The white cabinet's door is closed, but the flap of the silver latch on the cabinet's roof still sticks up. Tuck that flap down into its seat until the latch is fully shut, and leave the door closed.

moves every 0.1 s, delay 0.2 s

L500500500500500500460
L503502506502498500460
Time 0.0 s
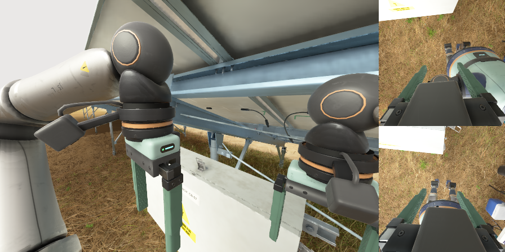C511 R547560287500600500570500429080e581513226 L487548290500600500570500429080e420511303

L508505517504495499460
L514507528507492498460
L517509536509490497460
L519510542511489497460
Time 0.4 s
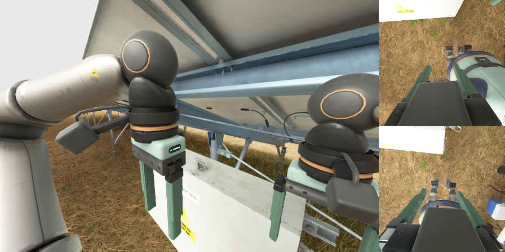C511 R547560287500600500570500429080e581513226 L489550295501600504574502432053e421510303

L519510545512488497460
L519509547512487496500
L519508547513487496500
L518507548513487497500
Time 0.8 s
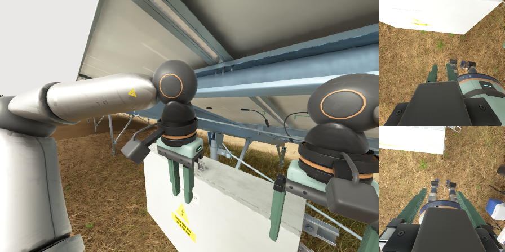C511 R547560287500600500570500429080e581513226 L498555315503597522586509449013e426508306

L518507549513487497500e517498511
L517507549512487496500e518502516
L516507550513487496500e519504519
L515506550513487496500e521507520
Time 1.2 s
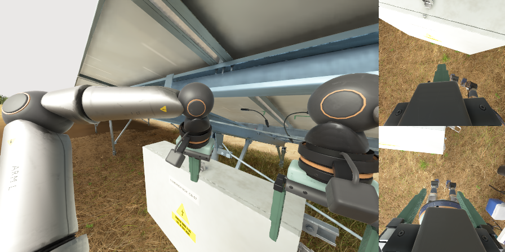C511 R547560287500600500570500429080e581513226 L505558334501593538593513466000e431506308

L515505548512487496500e521509520
L515506549512487496500e523510520
L516506550513487497500e525511521
L516507551513488497500e527513520
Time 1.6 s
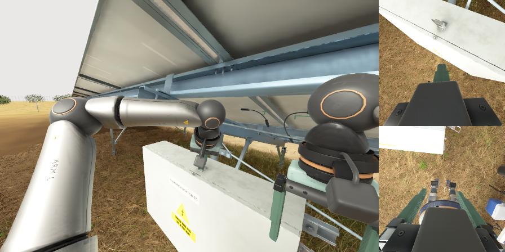C511 R547560287500600500570500429080e581513226 L511560355497584553598512487000e440509316

L515507549512488497500e527515518
L516507548512488496500e529518518
L516508548511489496500e531517516
L516509545510490497500e531517513
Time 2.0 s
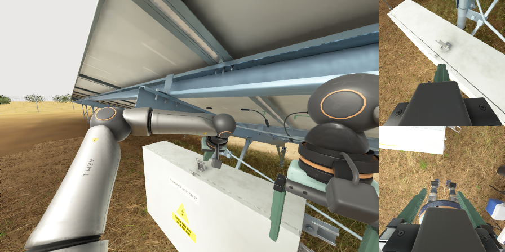C511 R547560287500600500570500429080e581513226 L519564379488573568599507510000e456517327

L515509539509491498500e530518512
L513507530507494498500e524515508
L510505523505496498500
L507504516503497499500
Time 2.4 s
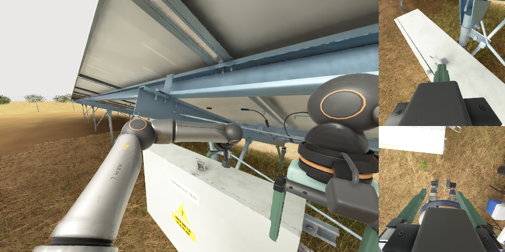C511 R547560287500600500570500429080e581513226 L524568395481565574597503523000e466523331

L505503510502498500500
L502502505
L501500502501500499500e500504502
L500500501e498504503
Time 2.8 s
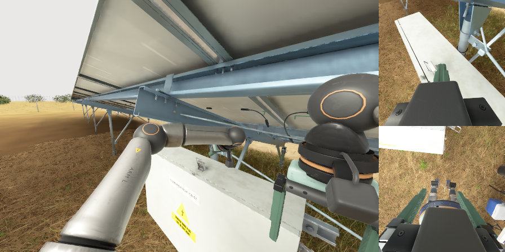C511 R547560287500600500570500429080e581513226 L527570401478562576596501527000e473526332

hold
L501500500
hold
hold
L499506502500501500500
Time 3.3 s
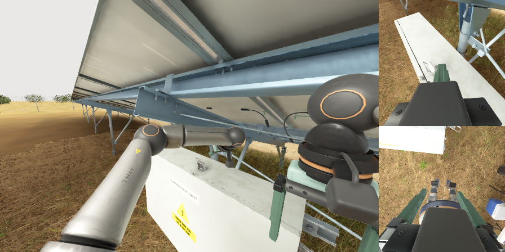C511 R547560287500600500570500429080e581513226 L527570402479562576596500527000e473527333

L498516505500504500500
L495521512
L492519520
L489516521
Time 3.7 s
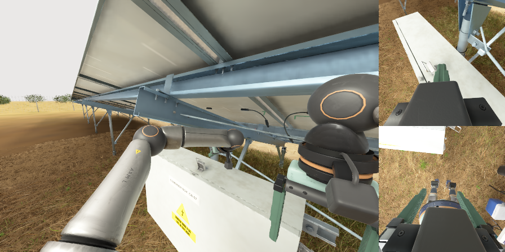C511 R547560287500600500570500429080e581513226 L527574403482562576597500524000e471529334

L487514516
L484511508500501500500
L483509498e481504504
L484505491e479502502
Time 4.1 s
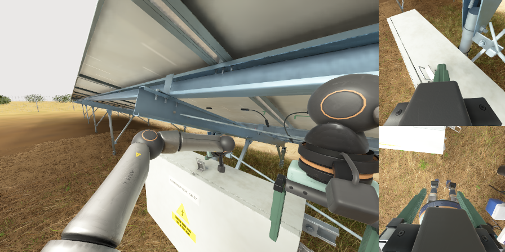C511 R547560287500600500570500429080e581513226 L523580410482562576597500523000e469532335

L486503489e483499500
L486504489e485500500
L487505489
L488507490
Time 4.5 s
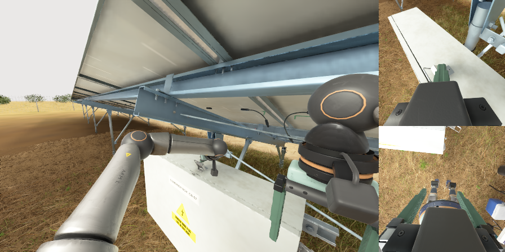C511 R547560287500600500570500429080e581513226 L516583408483562577598500522000e461532336

L490508491
L493509494
L495510496
L497511497
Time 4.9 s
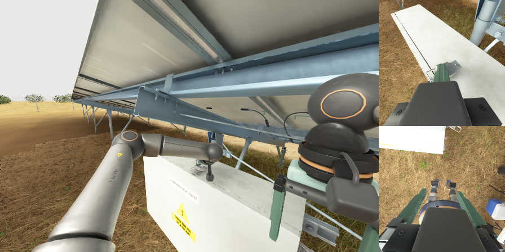C511 R547560287500600500570500429080e581513226 L511586403483562577597500522000e454533336

L498512498
L498515498499499501500
L498515499
L498515499
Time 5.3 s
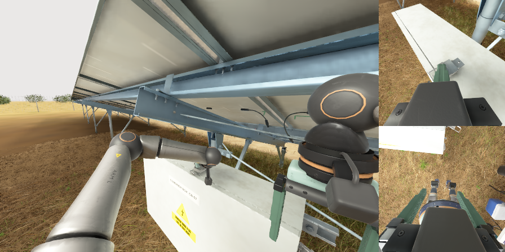C511 R547560287500600501570500429080e581513226 L510588402483561578597499522000e454533337

hold
L498509499
L499501499
L499492498e497498499
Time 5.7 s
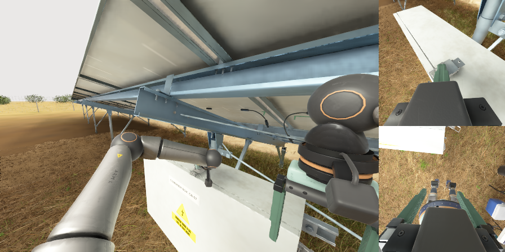C511 R547560287500600501570500429080e581513226 L510589403482559579597499523000e454534337

L500483496e496496498
L501483496
hold
hold
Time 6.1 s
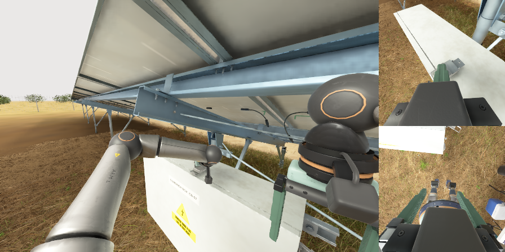C511 R547560287500600500570500429080e581513226 L509585401482561577597500523000e453532336

L501500501
L501500500500501500540
L501495494500501500540
L500489486500500500540
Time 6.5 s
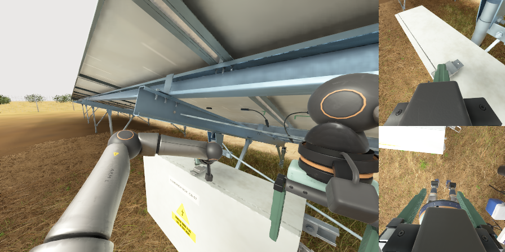C511 R547560287500600500570500429080e581513226 L510583401482562577597500523000e453532336

L501481476500500500540
L501476469500500500540
L501473466500500500540
L501473466500499500540e497488493
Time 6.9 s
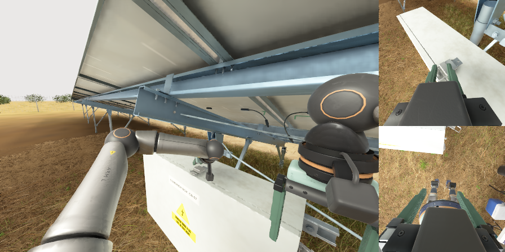C511 R547560287500600500570500429080e581513226 L510577393482562577598500522033e451527333

L502477470500499500533
L501482477
L501489486
L500496494
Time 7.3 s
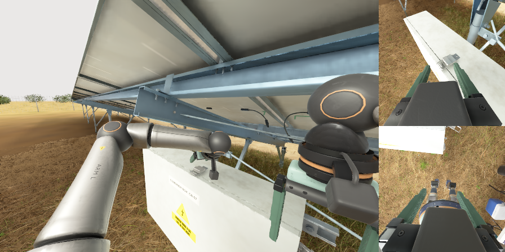C511 R547560287500600500570500429080e581513226 L511567381482561577597500523065e450524331

hold
hold
hold
L500500500
